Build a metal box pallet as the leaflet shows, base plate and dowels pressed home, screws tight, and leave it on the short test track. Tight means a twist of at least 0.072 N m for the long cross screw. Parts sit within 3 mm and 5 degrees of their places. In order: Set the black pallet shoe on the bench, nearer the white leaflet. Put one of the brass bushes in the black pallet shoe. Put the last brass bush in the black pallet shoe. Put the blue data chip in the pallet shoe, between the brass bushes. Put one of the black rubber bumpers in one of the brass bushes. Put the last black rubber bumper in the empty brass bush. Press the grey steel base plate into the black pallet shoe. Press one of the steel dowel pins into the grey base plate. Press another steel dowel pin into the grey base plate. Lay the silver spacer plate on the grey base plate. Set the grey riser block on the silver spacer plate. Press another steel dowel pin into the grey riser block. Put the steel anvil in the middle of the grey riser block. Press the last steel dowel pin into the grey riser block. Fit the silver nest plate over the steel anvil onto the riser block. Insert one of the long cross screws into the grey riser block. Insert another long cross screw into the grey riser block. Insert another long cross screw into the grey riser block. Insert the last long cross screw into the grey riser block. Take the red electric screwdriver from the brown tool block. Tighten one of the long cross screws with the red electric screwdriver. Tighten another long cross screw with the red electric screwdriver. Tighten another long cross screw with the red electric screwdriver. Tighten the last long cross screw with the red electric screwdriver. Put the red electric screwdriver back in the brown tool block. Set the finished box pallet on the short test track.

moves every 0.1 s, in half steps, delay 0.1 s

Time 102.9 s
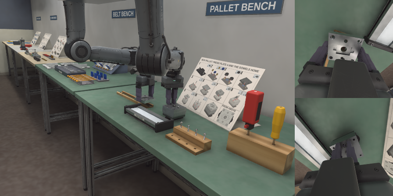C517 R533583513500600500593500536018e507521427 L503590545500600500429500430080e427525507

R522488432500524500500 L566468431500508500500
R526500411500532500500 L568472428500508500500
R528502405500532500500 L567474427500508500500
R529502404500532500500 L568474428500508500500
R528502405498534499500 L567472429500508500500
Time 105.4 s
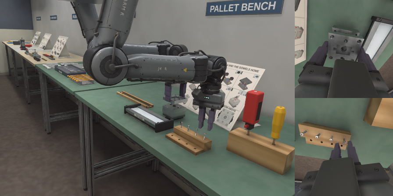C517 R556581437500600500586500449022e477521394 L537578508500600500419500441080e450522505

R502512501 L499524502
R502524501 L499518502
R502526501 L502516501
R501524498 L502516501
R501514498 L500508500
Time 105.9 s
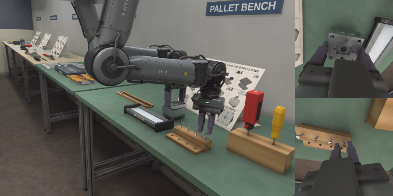C517 R556585437500600500586500449022e478521394 L537584508500600500419500441080e450521508

hold
L500500500
R500500500500502500478 L500502500500500500512
hold
R500500500500500500500
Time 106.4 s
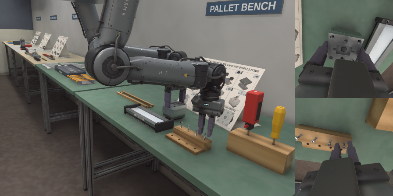C517 R557587437500600500585500448022e478521394 L537585508500600500419500441080e451521509

hold
hold
hold
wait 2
R500486500
R500472500
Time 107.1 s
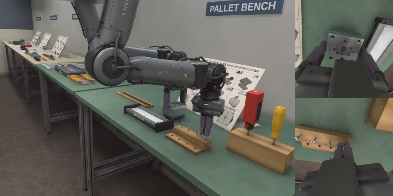C517 R557587437500600500585500448008e478521394 L537585508500600500419500441092e450521509

R500462500
R500458500
R500462500
R500470500
R500482500
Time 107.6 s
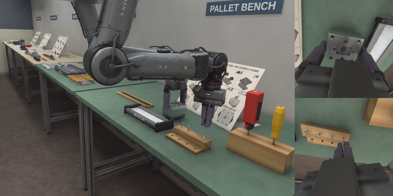C517 R557578437500600500585500448008e476521395 L537585508500600500419500441092e450521509

hold
hold
hold
hold
Re497500512
hold
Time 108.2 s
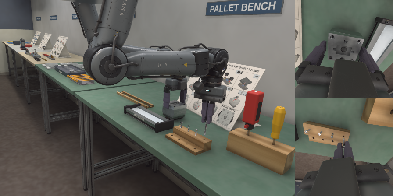C517 R557575437500600500586500448008e476521395 L537585508500600500419500441092e450521509

R502498501500502500500e497500512 L500494500
R506492499500510500500e500502510 L500478500
R507484500500518500500e505502503 L496464507500498500500
R505478511500526500500 L482462524500490500500
R498476532500528500500 L467470545500482500500
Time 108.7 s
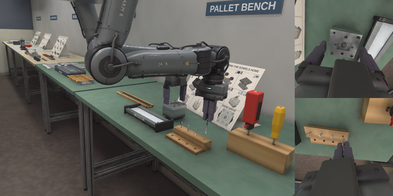C517 R558573437500600500580500440008e476521398 L536580509500600500420500440092e450522506

R484478566500522500500 L452486564500476500500
R472480592500514500500 L445498574500472500500
R463486601500510500500 L443502577502470501500
R460490601502510501500 L444500576502470501500
R460492601502510501500 L445500574500470500500
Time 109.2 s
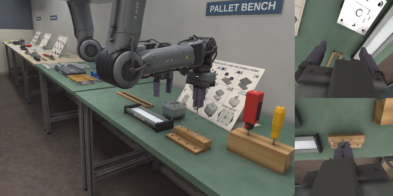C517 R551567458501600499568499427008e485523395 L522577528500600500438500422092e440524503

R459490603502508501500 L445502574500470500500
R461490604502508501500 L451502568500472500500
R462492600502510501500 L458500558502476501500
R463492593500508500500 L468500544502482501500
R468496582500506500500 L478500529500488500500
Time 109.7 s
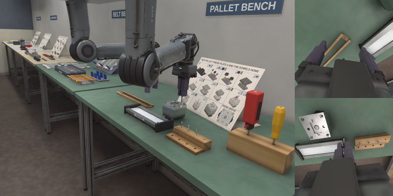C517 R540565486500600500561500421008e498525405 L509577546500600500460500408092e434524501

R479508556502506501500 L491500513
R488516528
R494512508
L500500500
hold
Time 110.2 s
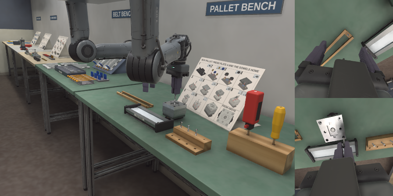C517 R536567497500600500559500419008e502524414 L507577548500600500463500407092e433524501

hold
R500502500
R501506503
R501514503
R499518502
R498516499
